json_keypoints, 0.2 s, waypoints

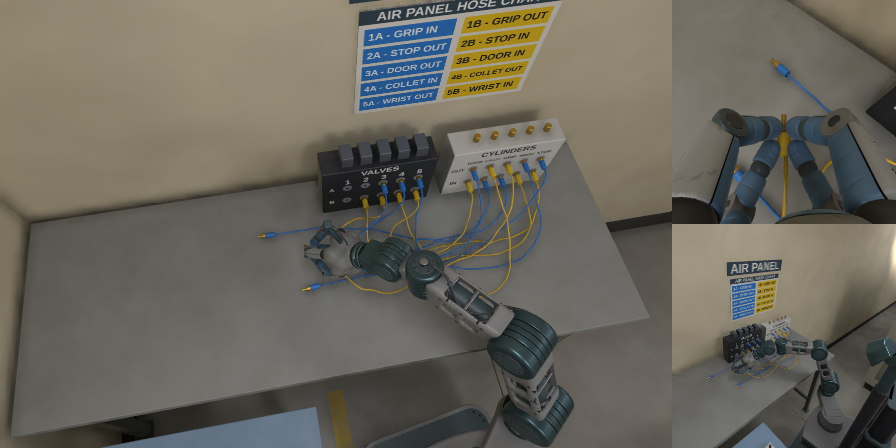R 669 201 92, 58 45 -68, 5 -85 -52, 14, tips 0 -15 158, 16 0 157, 0 18 158, -18 0 158. Base. Camera 176 332 1226, 43 -16 -89, -33 -94 1
{"arm": {"points": [600.2, 146.6, 173.3, 668.5, 215.4, 100.5, 670.1, 186.2, 82.6], "thumb": [0.0, -15.5, 157.6], "index": [15.6, 0.0, 157.4], "middle": [0.0, 17.8, 158.3], "ring": [-17.9, 0.0, 158.3]}, "base": [0.0, 0.0, 0.000]}

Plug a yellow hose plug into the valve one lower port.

{"arm": {"points": [610.0, 130.2, 177.8, 693.0, 171.8, 101.1, 689.3, 155.1, 90.7], "index": [15.7, 0.0, 157.3], "middle": [0.0, -1.2, 148.3], "ring": [1.1, 0.0, 148.3]}, "base": [0.0, -0.1, 0.000]}
